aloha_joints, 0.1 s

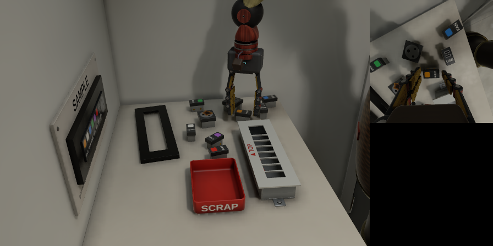R joints -2 22 31 105 1 21 89, 519 16 48, 1 1 -100, -100 -3 -1, 60. Torso joints 259. Camera 301 942 544, 35 -79 -50, -92 -38 -5
[-0.028, 0.392, 0.545, 1.824, 0.018, 0.369, 1.552, 0.45, 0.259]

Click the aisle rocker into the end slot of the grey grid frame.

[-0.028, 0.398, 0.548, 1.822, 0.019, 0.363, 1.552, 0.45, 0.259]
